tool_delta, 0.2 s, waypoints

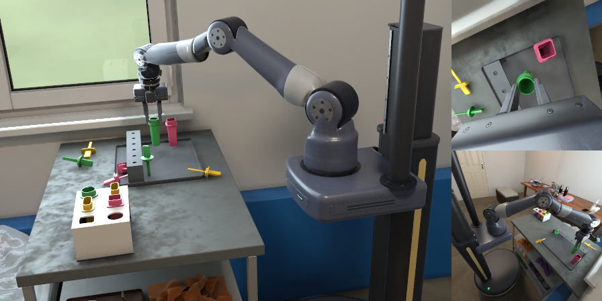R -274 553 1749, -1 99 14, 100 0 10, 32. Base. Camera 683, -2 36 93, 100 4 0

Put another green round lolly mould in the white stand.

R486497453501500496492 B500500500
